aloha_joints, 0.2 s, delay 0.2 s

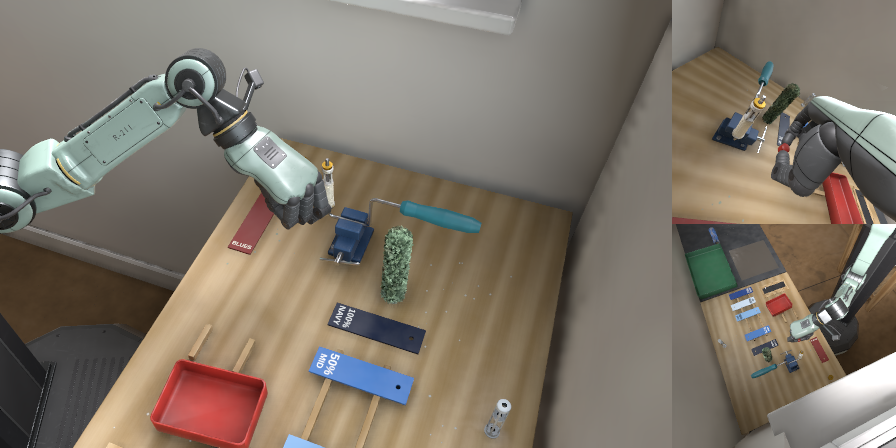R joints -11 5 116 -29 -91 39, 581 3 125, 6 -4 -100, 80 -60 7, 3, tips 23 39 128, 24 68 130, 8 54 75, -13 52 67. Torso joints 689. Base. Camera 611 -632 859, 3 64 -76, 100 -6 -1
[-0.185, 0.087, 2.027, -0.506, -1.580, 0.683, 0.02, 0.023, 0.039, 0.128, 0.024, 0.068, 0.130, 0.008, 0.054, 0.075, -0.013, 0.052, 0.067, 0.689, 0.000, 0.000, 0.000]

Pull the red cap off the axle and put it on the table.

[-0.144, -0.031, 1.908, -0.518, -1.377, 0.802, 0.00, 0.024, 0.043, 0.127, 0.025, 0.063, 0.128, 0.008, 0.054, 0.075, -0.013, 0.052, 0.067, 0.689, 0.000, 0.000, 0.000]
